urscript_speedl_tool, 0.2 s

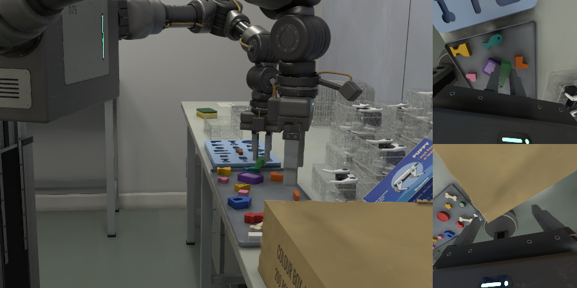R 130 248 926, 0 100 0, -22 0 -98, 110. L 128 383 1547, 0 100 -1, 94 0 -33, 21. Camera 452, 0 22 98, 100 -2 0

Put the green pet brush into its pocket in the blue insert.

speedl(in_tool([0.000, 0.000, 0.000, 0.00, 0.00, 0.00]), a=5) # right
rq_move(0) # right
speedl(in_tool([0.230, -0.148, 0.002, 0.00, -0.01, -0.80]), a=5) # left
rq_move(255) # left
